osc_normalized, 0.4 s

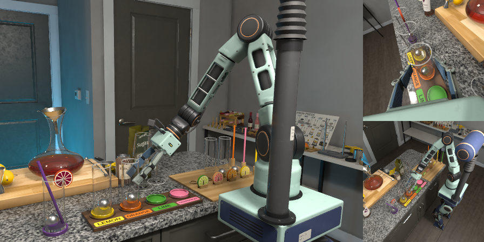R 387 287 1048, 13 70 -70, 98 -18 1, 73. Base. Camera -521 728 1397, 81 -56 -16, -57 -82 2

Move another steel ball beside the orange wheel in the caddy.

[0.021, -0.493, 0.125, -0.096, 0.108, -0.333, -0.06, 0.000, 0.000, 0.000]
